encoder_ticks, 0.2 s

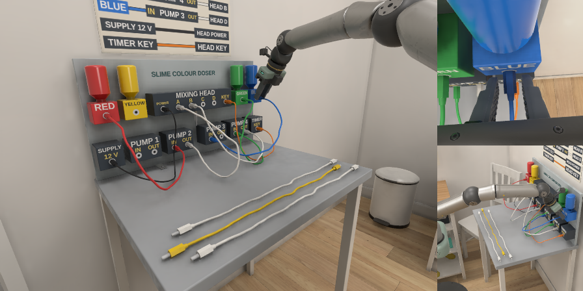R joints 40 57 41 45 -24 54 -17, 783 -295 209, 55 1 -83, 1 -100 0, 26. Torso joints 432. Camera 127 422 287, 76 -58 -28, -61 -79 -4
2504,2697,2511,2555,1774,2664,1859,26,432

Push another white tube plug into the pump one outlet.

2513,2690,2519,2562,1779,2670,1846,26,432
